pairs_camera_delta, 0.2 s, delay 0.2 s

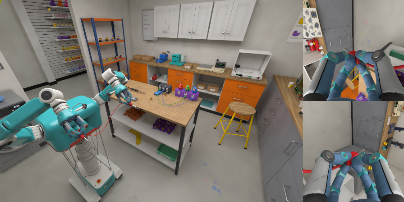R -321 150 574, 60 80 2, 1 2 -100, 5, tips 0 -14 121, 5 0 115, 0 4 116, -16 0 122. L -146 8 818, 59 81 4, -81 59 0, 4, tips 0 14 123, 6 0 117, 0 -3 116, -17 0 123. Base. Camera 806, -1 -85 -52

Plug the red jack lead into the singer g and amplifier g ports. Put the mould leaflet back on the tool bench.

R: position x=+1 y=+0 z=+1 rotation rx=+0.0 ry=-0.1 rz=+0.1 grip=-5 thumb thumb_x=-2 thumb_y=+23 thumb_z=-15 index index_x=-26 index_y=+0 index_z=-24 middle middle_x=+0 middle_y=-26 middle_z=-25 ring ring_x=+40 ring_y=+4 ring_z=-43 | L: position x=+1 y=-1 z=+1 rotation rx=+0.0 ry=+0.0 rz=+0.0 grip=-4 thumb thumb_x=-3 thumb_y=-17 thumb_z=-10 index index_x=-23 index_y=+0 index_z=-18 middle middle_x=+0 middle_y=+20 middle_z=-17 ring ring_x=+38 ring_y=-9 ring_z=-32 | base forward=+55 left=-1 turn_left=+8.1
